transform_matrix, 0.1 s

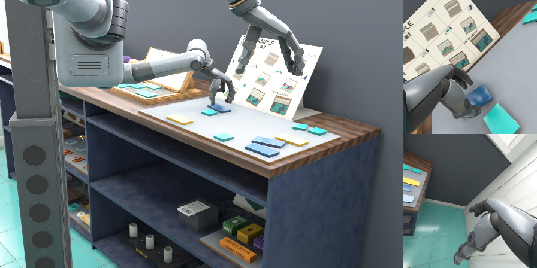R 431 -387 333, 0 -1 -100, 100 0 0, 96, tips 17 -13 122, 29 106 123, 6 107 125, -18 107 121. L 507 385 52, 0 0 -100, -94 -35 0, 53, tips 16 -12 124, 27 -82 125, 6 -82 124, -13 -40 66. Base. Camera 113 -1360 528, 17 93 -33, 98 -17 3
right matrix: 0.000 1.000 0.000 0.431 1.000 0.000 -0.010 -0.387 -0.010 0.000 -1.000 0.333; gripper: 0.096; thumb: 0.017 -0.013 0.122; index: 0.029 0.106 0.123; middle: 0.006 0.107 0.125; ring: -0.018 0.107 0.121
left matrix: 0.353 -0.936 -0.003 0.507 -0.936 -0.353 -0.003 0.385 0.002 0.004 -1.000 0.052; gripper: 0.053; thumb: 0.016 -0.012 0.124; index: 0.027 -0.082 0.125; middle: 0.006 -0.082 0.124; ring: -0.013 -0.040 0.066
base: 0.000 0.000 0.000

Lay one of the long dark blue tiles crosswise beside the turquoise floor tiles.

left matrix: 0.353 -0.935 0.001 0.506 -0.935 -0.353 -0.005 0.386 0.004 0.001 -1.000 0.051; gripper: 0.054; thumb: 0.017 -0.012 0.124; middle: 0.006 -0.081 0.124
